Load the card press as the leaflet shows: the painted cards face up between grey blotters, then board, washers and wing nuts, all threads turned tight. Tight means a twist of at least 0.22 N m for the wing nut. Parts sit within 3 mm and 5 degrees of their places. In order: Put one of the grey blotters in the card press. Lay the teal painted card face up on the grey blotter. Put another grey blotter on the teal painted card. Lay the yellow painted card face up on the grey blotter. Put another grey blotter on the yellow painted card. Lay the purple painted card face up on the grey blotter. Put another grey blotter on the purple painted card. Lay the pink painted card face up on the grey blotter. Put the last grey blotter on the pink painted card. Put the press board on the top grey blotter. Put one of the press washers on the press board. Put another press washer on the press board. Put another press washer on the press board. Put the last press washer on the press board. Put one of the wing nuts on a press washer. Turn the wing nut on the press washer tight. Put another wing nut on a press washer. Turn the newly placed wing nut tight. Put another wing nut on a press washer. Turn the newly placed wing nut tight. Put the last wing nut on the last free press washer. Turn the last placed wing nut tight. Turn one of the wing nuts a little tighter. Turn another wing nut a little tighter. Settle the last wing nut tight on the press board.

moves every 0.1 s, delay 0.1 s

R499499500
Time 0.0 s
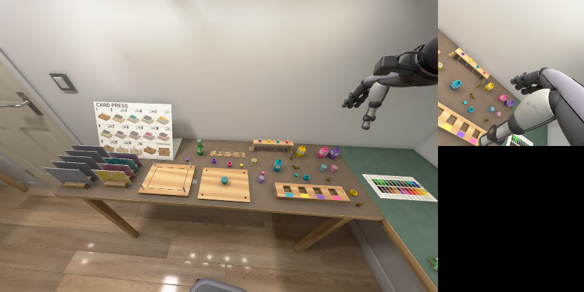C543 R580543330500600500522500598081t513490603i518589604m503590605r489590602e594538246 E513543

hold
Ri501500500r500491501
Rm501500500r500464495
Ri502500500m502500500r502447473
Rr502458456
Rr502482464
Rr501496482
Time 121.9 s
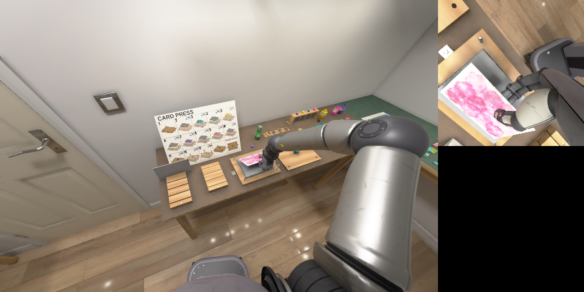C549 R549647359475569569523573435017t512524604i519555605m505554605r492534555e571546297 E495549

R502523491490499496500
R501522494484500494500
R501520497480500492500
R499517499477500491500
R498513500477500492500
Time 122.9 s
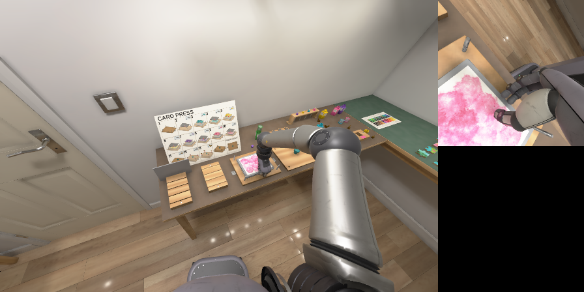C549 R551659354487592536532538413017t512524604i519554605m505554605r492534555e561560306 E495549

R504495485
R502496489
hold
hold
hold
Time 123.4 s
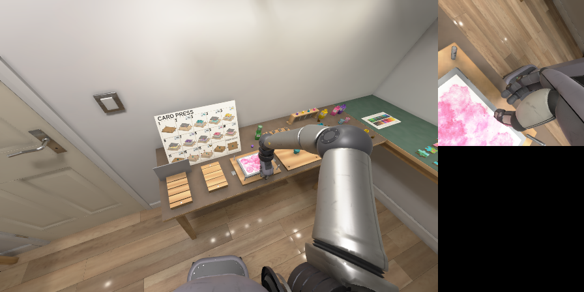C549 R552658351487593535532538413017t512524604i519554605m505554605r492534555e564557304 E495549

hold
R501490497e499491498
R500480495500499500500e502483494
R494465492500494499500
R485456490501486497500
R468459492502473495500
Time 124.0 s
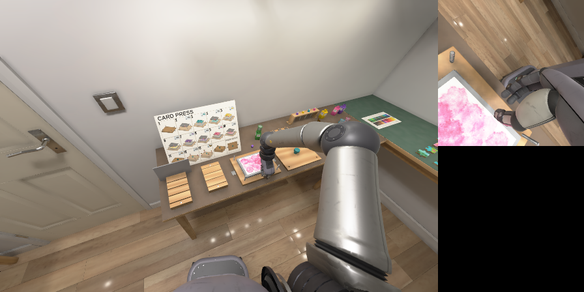C549 R552653349486593535533538414017t512524604i519554605m505554605r492534555e564553303 E495549

R452468496503461493500
R440477499503452491500
R435482500503448490500
R433483500503447490500e451482503
R432484500503447490500
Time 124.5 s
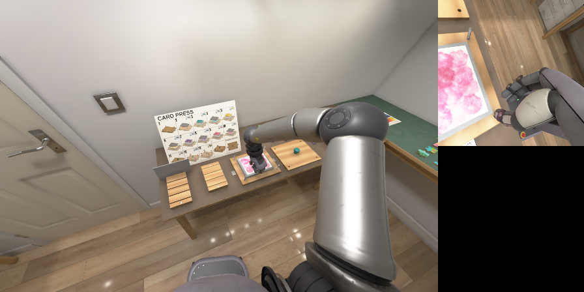C549 R536641348479593530573535441017t512524604i519554605m505554605r492534555e554542302 E495549

R432484500503447490500
R431484500504447490500
R432485501504446491500
R431486501503446491500
R431487501503447491500
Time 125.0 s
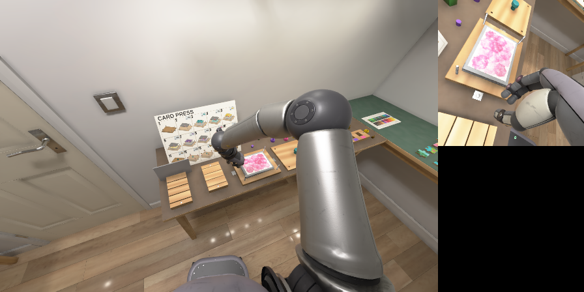C549 R509635348475595517597524507017t512524604i519554605m505554605r492534555e537536301 E495549

R431488502503447491500e463497494
R431489502504447491500e465499494
R431490502504447490500
R430491502504447491500
R430492502504447491500
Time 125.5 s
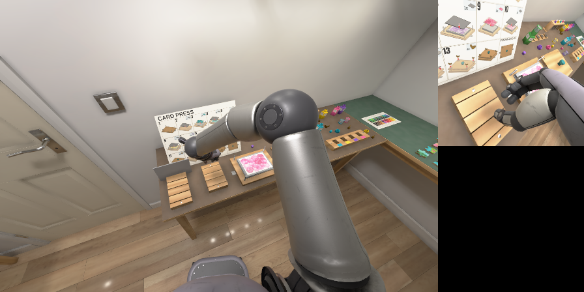C549 R483631348480598504570512570017t512524604i519554605m505554605r492534555e523536299 E495549

R430492502504446491500
R431492502504446491500
R432492502504448491500
R436493501503451491500
R446498501503459493500
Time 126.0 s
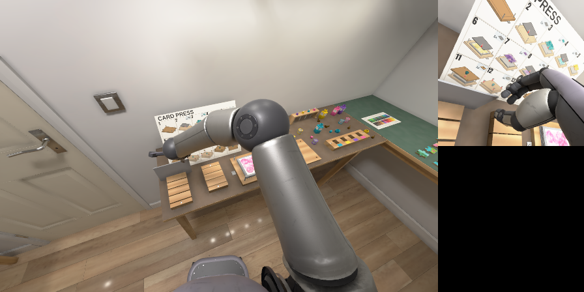C549 R457628349492600498507502600017t512524604i519554605m505554605r492534555e514540299 E495549

R458505500502468494500
R474514500502479497500
R487519499e497521507
R495516500e501516506
Re502511505
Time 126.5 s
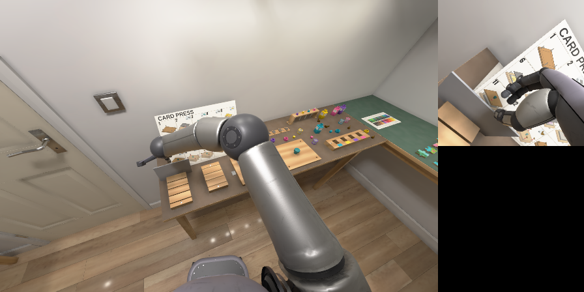C549 R441631350500600500466501594017t512524604i519554605m505554605r492534555e510549301 E495549

hold
hold
hold
R501507500
R502515500
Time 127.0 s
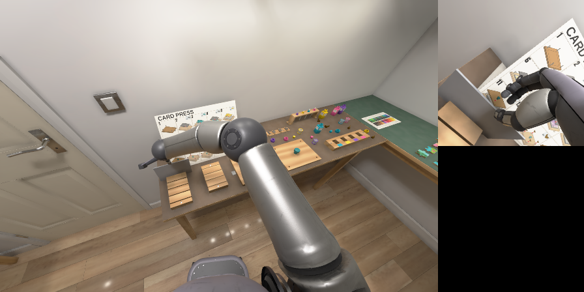C549 R441633350500600500465500594017t512524604i519554605m505554605r492534555e510551303 E495549

R502521501e499515504
R501521500e501519506
R501516500e502515505
Re502510504
hold
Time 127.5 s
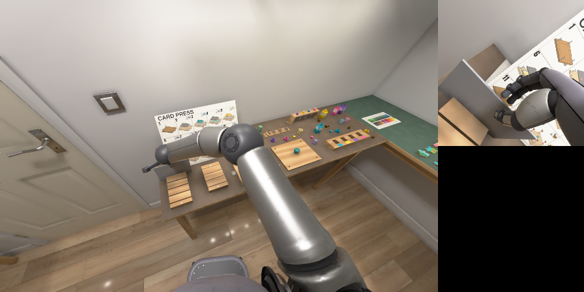C549 R442640350500600500465500594017t512524604i519554605m505554605r492534555e510556304 E495549

Rt500503501i501496500m500497501
Ri501495500m500496501
R499499499t500504500i500495500m500495500
Rt500506500i500494500m500494500
Rt500506500i500494500m500494500
